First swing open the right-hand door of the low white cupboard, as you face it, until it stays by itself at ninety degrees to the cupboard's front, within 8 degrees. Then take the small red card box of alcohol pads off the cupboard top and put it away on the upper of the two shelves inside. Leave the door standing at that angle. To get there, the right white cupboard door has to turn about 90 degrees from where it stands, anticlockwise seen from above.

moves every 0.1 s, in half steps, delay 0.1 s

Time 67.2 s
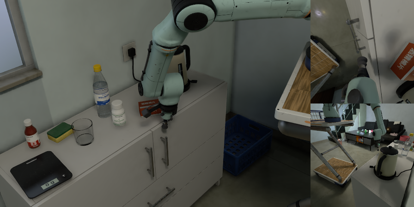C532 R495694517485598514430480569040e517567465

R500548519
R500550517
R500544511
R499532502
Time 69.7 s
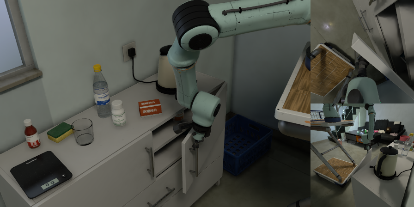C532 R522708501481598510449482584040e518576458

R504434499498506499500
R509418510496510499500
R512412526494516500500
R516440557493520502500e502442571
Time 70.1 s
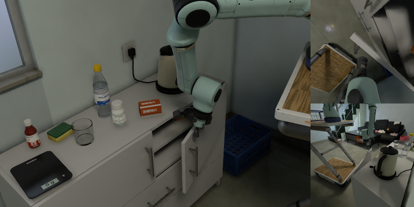C532 R523693503482598508455484588040e518563461

R519476590491522501500e499480597
R520494605490522499500
R518498609492522499500
R519500607491522501500e515508607
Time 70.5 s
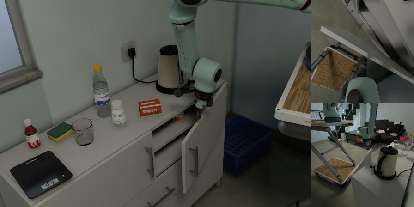C532 R527687523483598504470491595040e518555481

R519502607491522501500e518512598
R519502607491522501500e521514590
R519504602491522501500e522520580
R517526583494518500500e518540564
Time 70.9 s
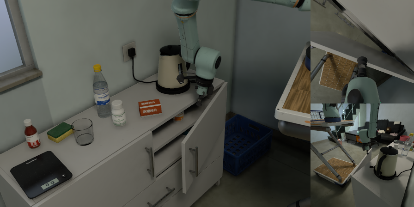C532 R531688546483598500487498599040e522557504

R516552555496512501500e514560550
R517558523500506500500
R520552499
R529532483
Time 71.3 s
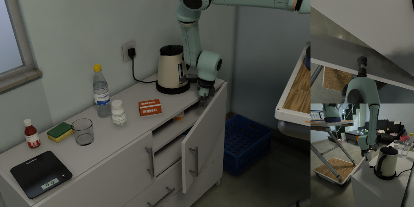C532 R534699556483599499495500600040e526568516

R543510475500502500500
R558500468499504502500e506498513
R573498462499506502500e505502510
R582498466500510500500e506508513
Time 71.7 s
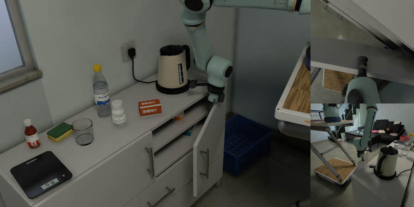C532 R545702551482598499497500600040e527571519

R585498471500512500500
R584498479500514500500
R584498485500518500500
R579498492500518500500
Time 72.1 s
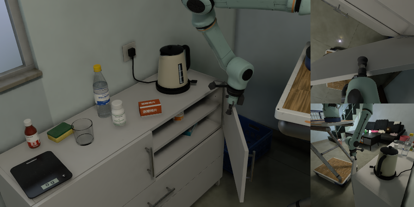C532 R563702546482598501507500600040e529573523

R575498497500516500500e519524530
R573498505500516500500e523526532
R569498508500516500500
R564498510500514500500
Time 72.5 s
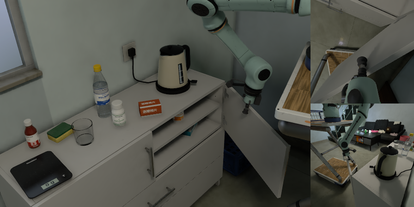C532 R580702546483598504520500598040e534579530

R559498515500512500500
R555498518500510500500
R551498518500508500500
R545498518500508500500
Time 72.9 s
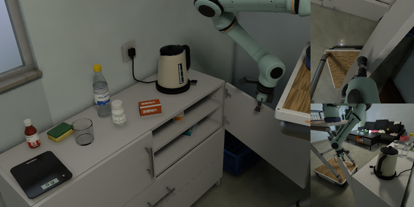C532 R593702549483598505529500596040e541582539

R540498519500506500500e524514523
R536498519
R532498518500502500500
R526498516
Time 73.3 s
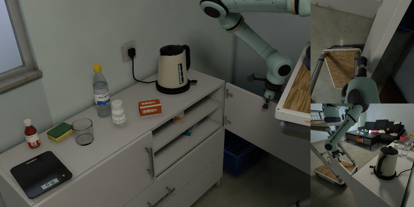C532 R601702554483598505532500595040e546585545

R523498513500502500500
R517496511
R511494506502500501500
R493488491504498508500
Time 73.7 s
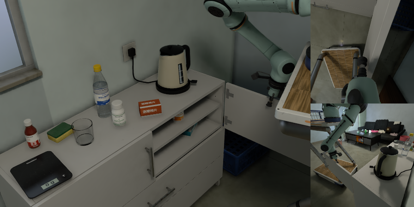C532 R605702557483598505533500594040e550586549

R472478477503498514500
R457464472505496521500e491474497
R449452471507494528500e494470500
R449444477508494532500e504464508
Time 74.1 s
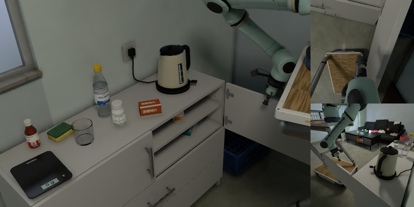C532 R598696552471595508531501595040e549583549

R448442486506494536500e512464515
R443456486506494536500
R440472485508492537500
R437484486508492537500
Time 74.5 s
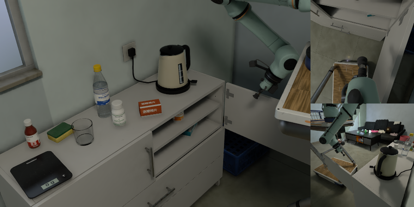C532 R586686549447584511525504597040e551575551

R436492483508494537500
R434496483508494537500e510526508
R434500483508492537500e508532503
R435504481508492537500e509536503
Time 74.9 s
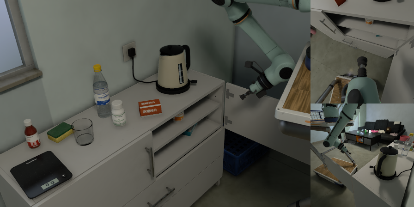C532 R571684546425565512519504598040e553578553

R435506481508494537500e521534514
R435506481506494536500e541528527
R434506483506492536500e552528533
R440508485508494532500e547532528
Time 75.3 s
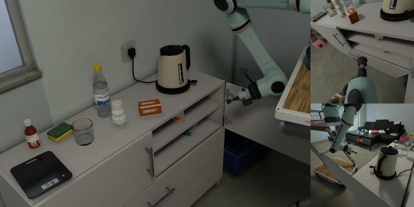C532 R556686542409541511513503599040e558585556

R450508486507494528500e539532520
R460504488505494523500e536528517
R468502489505496517500e533522514
R477502492502498511500e521516507
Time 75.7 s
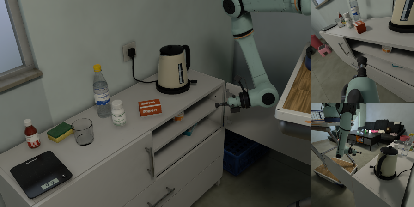C532 R545688539403522508509501600040e568591561

R487502495502498507500
hold
hold
hold
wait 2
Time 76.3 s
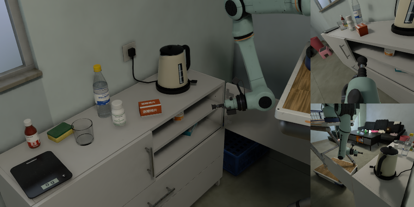C532 R543689538402518507508500600040e570594562

R499498497
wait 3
R498496499502500501500
R496496501508498501500
R492494504515496501500
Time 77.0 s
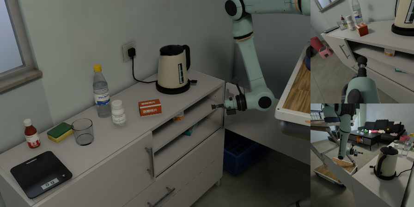C532 R542688538402517508508499600040e570594562

R487492506520494503500
R482490508527492503500
R481490510531490503500e494490498
R481490512535490504500e506490506
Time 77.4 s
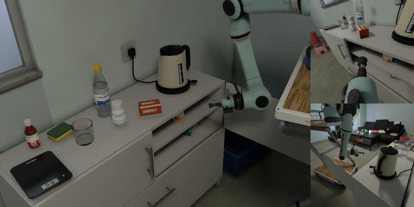C532 R539687540401515505503484599040e567593560

R481490512535490504500
R479490512535490502500
R479488512535490502500
R479488512535490502500
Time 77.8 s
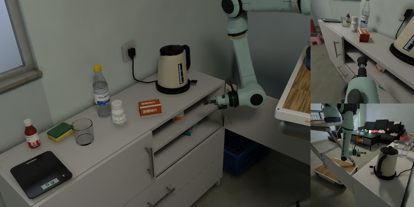C532 R534686543401512501496459591040e566591560

R479490512535490504500
R479490512535490504500
R479488512535490502500
R478488513535490502500
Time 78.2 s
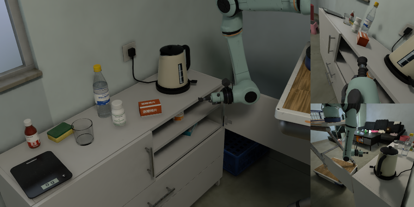C532 R529684546401509496491436576040e561589557

R473492511533488503500
R457498508533490503500e468496476
R444502503533490503500e462500469
R434508500525492502500e468506471
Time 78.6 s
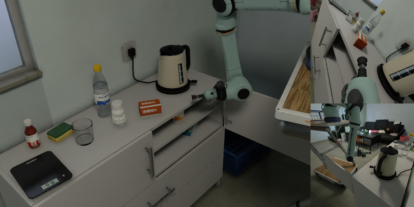C532 R522683549401509490487418556040e556587553

R433514497516496502500e473510473
R443514492513498500500
R456512493
R472508496503500499500
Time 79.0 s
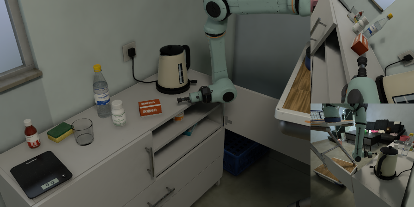C532 R508686548401509487486410542040e550589548

R484504496
R492500497502500501500
hold
hold
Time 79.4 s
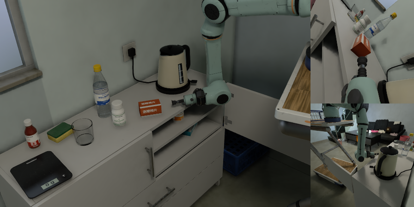C532 R504687548401510487486410541040e548590546

R492498497500496500460
R482500498500494500500
R467502497500494500500
R455504496500492500500
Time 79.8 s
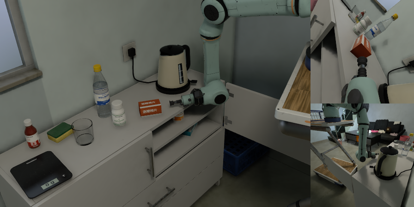C532 R500688548402510484485410540000e548591545

R455504495
R465502492
R477500494
R487500495
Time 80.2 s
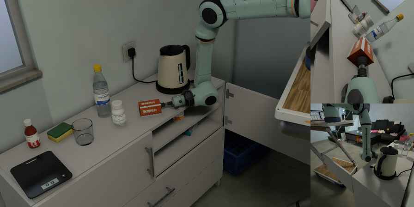C532 R491689546402509481484410540000e545592542

R492500497
R499496497
R509486499
R516476502e495476502
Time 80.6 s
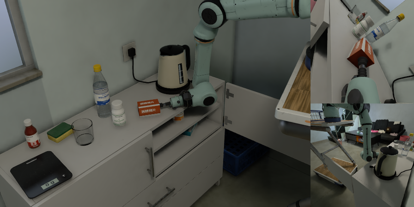C532 R490688546402509481484410540000e545593542

R522474504
R524478504
R516488502
hold
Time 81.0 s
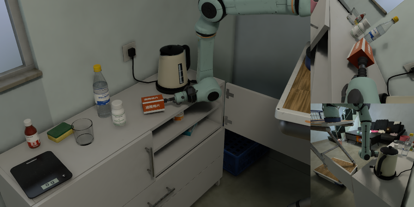C532 R495684547402510481483410540000e545588543

R501496498
hold
R503498499
R511498500
R523496502
R541496504
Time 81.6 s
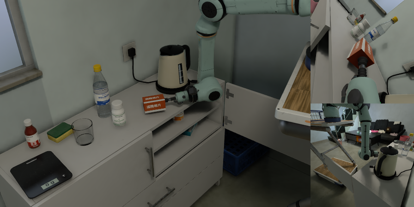C532 R496684547402510481483410540000e545587544

R562496505500502500500
R582496502500504500500e522500523
R598494495500508500500e525502524
R601494479501514503500e534508529
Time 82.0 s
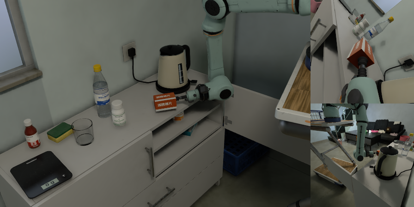C532 R509683549402510483484410540000e549587548

R598496463501520503500e560512547
R587500446501528503500e587524561
R574506435501534503500e604546561
R558526438499534504500e608576543
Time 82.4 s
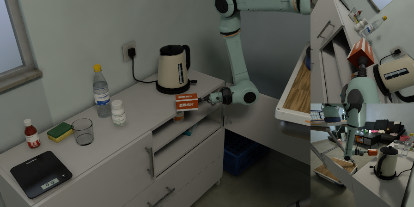C532 R531683541400509499492409542000e562590558

R541548451499534504500e606602523
R522574469501532503500e590614498
R504592489501528503500
R482594504499524502500
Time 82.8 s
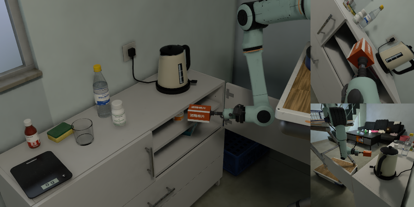C532 R540694531404506526506409542000e585610563

R463584514500520500500
R447560523500514500500
R437536528500508500500
R432518531e464502483
